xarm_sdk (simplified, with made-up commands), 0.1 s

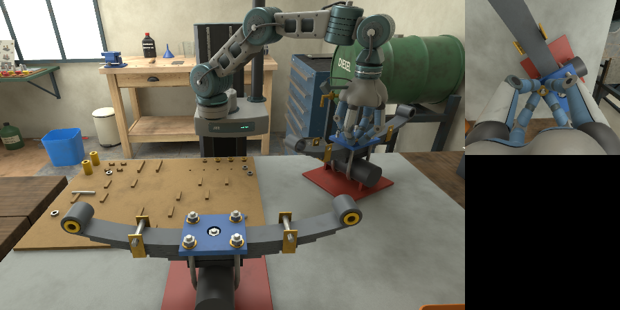R 523 370 168, 0 0 -100, -67 74 0, 20, tips 0 -18 157, 19 0 158, 0 20 158, -19 0 157. Base. Camera 1216 36 487, -89 1 -46, 2 100 -2
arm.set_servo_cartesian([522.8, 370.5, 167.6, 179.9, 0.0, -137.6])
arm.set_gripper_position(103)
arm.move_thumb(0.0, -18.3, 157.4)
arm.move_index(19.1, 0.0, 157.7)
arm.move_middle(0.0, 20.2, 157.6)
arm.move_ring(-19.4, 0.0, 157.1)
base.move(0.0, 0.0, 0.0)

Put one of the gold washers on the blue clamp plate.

arm.set_servo_cartesian([523.1, 370.4, 164.8, 179.9, 0.0, -137.6])
arm.set_gripper_position(25)
arm.move_thumb(0.0, -14.7, 156.1)
arm.move_index(14.8, 0.0, 156.1)
arm.move_middle(0.0, 16.0, 156.0)
arm.move_ring(-14.8, 0.0, 155.2)
